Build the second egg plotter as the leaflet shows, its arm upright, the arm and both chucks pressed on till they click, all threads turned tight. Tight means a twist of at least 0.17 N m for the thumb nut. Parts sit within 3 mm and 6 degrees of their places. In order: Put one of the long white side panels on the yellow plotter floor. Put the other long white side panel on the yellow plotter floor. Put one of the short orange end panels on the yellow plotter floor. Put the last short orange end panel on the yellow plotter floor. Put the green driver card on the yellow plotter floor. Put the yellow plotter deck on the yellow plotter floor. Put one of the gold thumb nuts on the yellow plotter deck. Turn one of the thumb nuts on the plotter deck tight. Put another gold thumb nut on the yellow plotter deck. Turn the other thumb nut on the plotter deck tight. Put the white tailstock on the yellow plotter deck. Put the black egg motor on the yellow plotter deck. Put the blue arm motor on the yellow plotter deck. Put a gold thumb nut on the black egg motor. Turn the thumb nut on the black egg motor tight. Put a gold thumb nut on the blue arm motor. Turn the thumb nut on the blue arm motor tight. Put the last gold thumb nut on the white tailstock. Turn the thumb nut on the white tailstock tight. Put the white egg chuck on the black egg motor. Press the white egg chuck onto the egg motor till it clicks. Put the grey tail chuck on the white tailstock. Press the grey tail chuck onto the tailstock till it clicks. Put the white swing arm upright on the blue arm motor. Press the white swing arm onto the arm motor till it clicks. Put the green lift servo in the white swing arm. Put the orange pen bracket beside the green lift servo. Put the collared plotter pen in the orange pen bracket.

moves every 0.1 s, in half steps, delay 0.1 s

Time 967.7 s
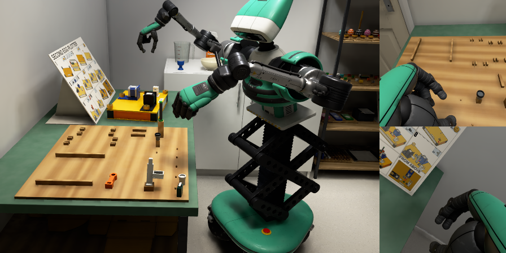C523 R453586688500600500400500496026t515526624i524568625m507567625r490540566l478539559e524581745 L501596499476585547589500545016t515475624i516431625m506457574r490460566l478461560e612580511

L531538391510448511500
L528544395510446511500
L525552403509446513500
L524562413507446514500
L519568433507452512500
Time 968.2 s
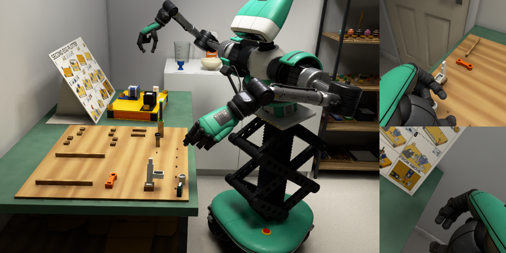C523 R453586688500600500400500496026t515526624i524568625m507567625r490540566l478539559e524581745 L507606472449577538560500580016t515475624i516431625m506457574r490460566l478461560e621585511

L512566455506460511500
L505552475503472510500
L502536487501482506500
L500518496499490503500
L500506500
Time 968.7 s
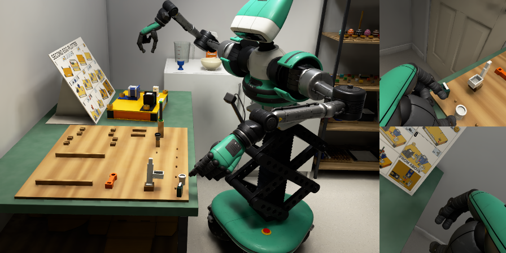C523 R453586688500600500400500496026t515526624i524568625m507567625r490540566l478539559e524581745 L509620460433570524533500594016t515475624i516431625m506457574r490460566l478461560e625588512

hold
hold
hold
L495508503
L488516507e489494497
L476528510
